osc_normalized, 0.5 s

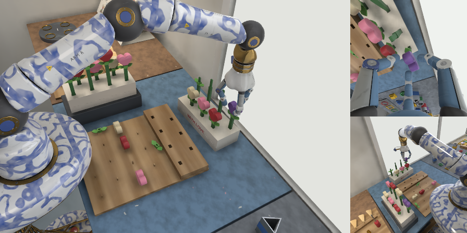R 673 -115 170, 2 0 -100, 50 -86 1, 44, tips 0 -30 147, 26 15 147, -26 15 147. Base. Camera 129 -568 792, 40 58 -71, 84 -54 4

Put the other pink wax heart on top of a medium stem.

[-0.475, -0.009, 0.161, 0.005, 0.003, -0.038, 0.37, 0.000, 0.000, 0.000, 0.000, 0.000, 0.000, 0.000, 0.000, 0.000, 0.000, 0.000, 0.000]
